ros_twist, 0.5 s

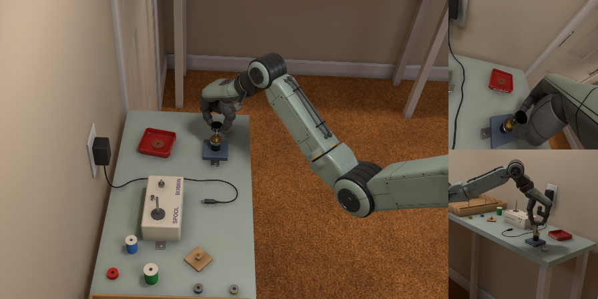R 747 -215 106, 0 0 -100, 98 -21 0, 14, tips 19 32 149, 21 77 150, 9 54 76, -13 52 68. Camera 303 714 1051, 29 -64 -71, -89 -45 5

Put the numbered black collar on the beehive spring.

twist: {linear: {x: 0.001, y: 0.001, z: -0.009}, angular: {x: 0.00, y: 0.00, z: 0.00}}
gripper: {position: 0.000}
thumb: {thumb_x: 0.000, thumb_y: 0.000, thumb_z: 0.000}
index: {index_x: 0.000, index_y: 0.000, index_z: 0.000}
middle: {middle_x: 0.000, middle_y: 0.000, middle_z: 0.000}
ring: {ring_x: 0.000, ring_y: 0.000, ring_z: 0.000}
